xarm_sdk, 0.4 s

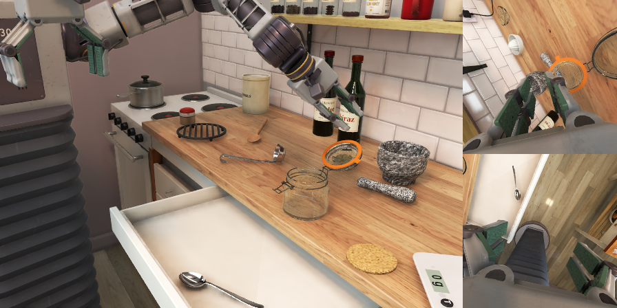R 508 19 1307, 0 0 -100, 0 -100 0, 112. L 670 566 1181, 35 64 -69, -32 -61 -72, 30. Camera 1140 -193 1421, -70 62 -36, 67 75 0
right.set_servo_cartesian([507.8, 18.7, 1307.4, 179.9, 0.1, 0.0])
right.set_gripper_position(849)
left.set_servo_cartesian([669.7, 566.5, 1181.3, -133.6, -0.3, -28.3])
left.set_gripper_position(226)

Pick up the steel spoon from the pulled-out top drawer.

right.set_servo_cartesian([507.9, 19.0, 1307.4, 180.0, 0.1, 0.0])
left.set_servo_cartesian([654.7, 544.1, 1177.2, -137.8, -4.4, -28.4])
